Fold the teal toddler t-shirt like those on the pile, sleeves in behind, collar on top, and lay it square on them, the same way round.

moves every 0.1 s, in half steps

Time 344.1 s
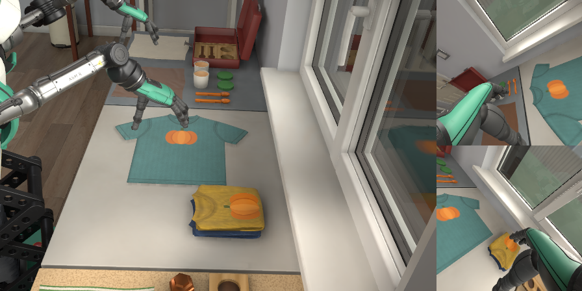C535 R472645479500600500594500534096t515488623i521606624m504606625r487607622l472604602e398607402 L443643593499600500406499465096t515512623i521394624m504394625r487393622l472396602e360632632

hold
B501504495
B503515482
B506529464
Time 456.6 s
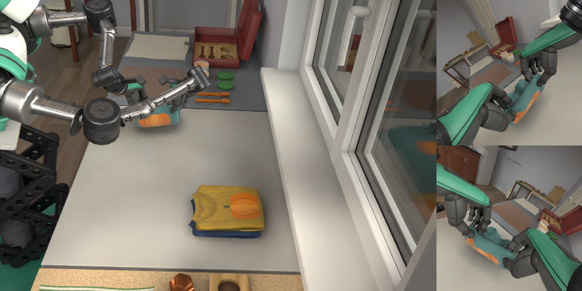C535 R474690569477597507473487595005t516539623i521558625m504558624r487554622l472555609e434653488 L447691566522597506475511404003t517459623i521441625m504441624r488446622l472445609e408630617

R500482513498502501500 L498482513500502500500e495476510
R499464525 L499464523e487450520
R497452532499502498500 L499452532500502500500e482436524
R497454530499502498500 L497454530500502500500t500486494e480438523
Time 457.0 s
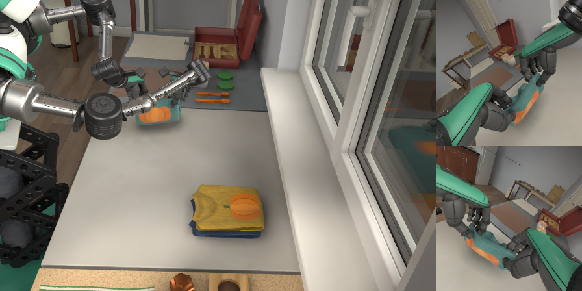C535 R474684573477597506474488596005t516539623i521558625m504558624r487554622l472555609e435650491 L447685570522597506474511404003t517459623i521441625m504441624r488446622l472445609e407623620

R497456526 L498456528e477438521
R501456523500502500500 L499456523500504500500e476444518
R501456518500504500500 L501456523m500505499e477454520
R500458515 L498456521500504500500e477456513
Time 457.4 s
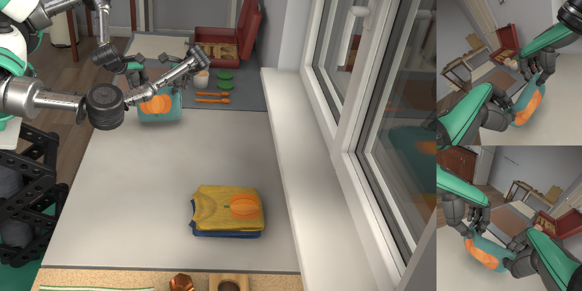C535 R474675577477597506475488596005t516539623i521558625m504558624r487554622l472555609e436645495 L447676575523597505472511405003t518459623i521441625m504441625r488446622l473445609e402611624

R499460511500506500500 L500458521501506502500e475458514
R502452508502510499500 L501454518502508499500i499512496m501505498r500501500e472458519
R503456503502512499500 L501456516502510501500e475470522
R503454503502512499500 L500454515502512499500e472466519
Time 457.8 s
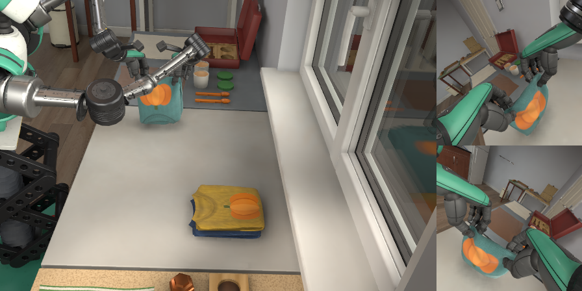C535 R474667579478597508481488597005t515539623i521558625m504558624r487554622l472555609e436642495 L447668579523597505468512406003t518459623i521441626m504442625r488447622l472445609e397604628

R501456504502512499500 L500456515502512499500t500485494e469460514
R501460504502512499500 L500460515502510499500e470466513
R501466502502510499500 L502466514501510502500e477480515
R502476501501512502500 L503474511501512502500
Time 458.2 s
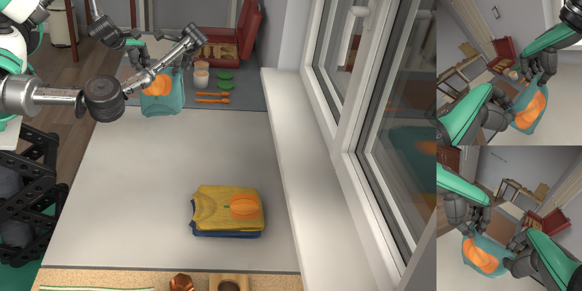C535 R474659580479597511489486598005t515539623i521558625m504558625r487554622l472555609e436639493 L448660581523597504461513409003t518459623i521441626m504442625r488447622l472445609e392598631

R502482499501518502500 L506480513502518499500
R501486496500524500500 L508486512502524499500l500501500
R500488492501528498500 L508488514502528499500
R501490489502528499500 L508490514500530500500m500505498
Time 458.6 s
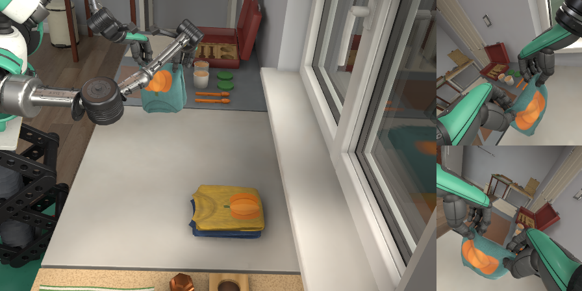C535 R475656579481597514503486599004t515539623i521558625m504558625r487554622l472555609e436638488 L449657584523597501447513416003t518459623i521441626m504442625r488447622l472446609e388597637

R502492487502528499500 L511490516499530498500
R504492486500528500500 L513490515501528498500
R504492484500528500500e490488459 L513492515502528499500
R504492484502528499500 L513494515502528499500e482518539
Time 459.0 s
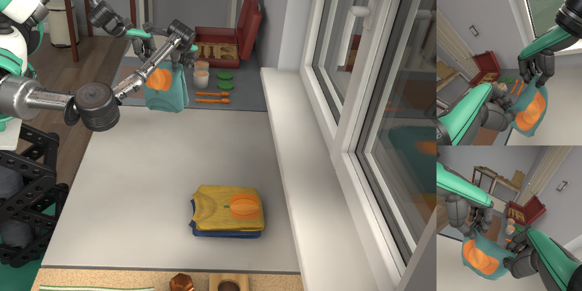C535 R476655577484597518522486596004t514539623i521558625m504559625r487554622l472555609e434638480 L452656587523597497432514428002t519459623i520441626m504443625r488447622l472446609e384599645

R503494482502530499500 L512494513500528500500e480520539
R504496484500530500500 L514496512499528498500r500501500e481520535
R504498486500528500500 L516496512499528498500e480516531
R503496489502528499500 L516496510501528498500e481516529
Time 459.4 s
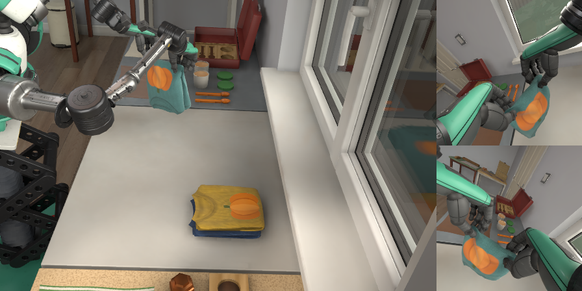C535 R477654574488597522541485590004t514539623i521558625m504559625r487554622l472555609e432636473 L455655589522597492419514443002t519459623i520441626m504443625r488448622l472446609e380603652

R500500487500528500500 L515498508502528499500e483516526
R498500488499526498500 L514500506500528500500e484514522
R499496490499526498500 L517498507500526500500e484516524
R497498490500526500500 L515498508499526498500e484518524
